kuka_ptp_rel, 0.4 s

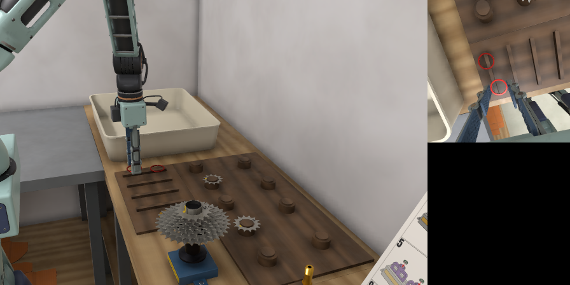R joints -12 41 32 117 -40 33 72, 371 265 55, 1 0 -100, -1 -100 0, 41. Torso joints 436. Base. Camera 171 -753 574, 36 84 -41, 92 -38 3

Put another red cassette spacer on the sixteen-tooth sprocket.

PTP_REL {A1 12.99, A2 -9.91, A3 3.80, A4 8.31, A5 4.15, A6 -0.69, A7 -10.67}
GRIP(33.2)
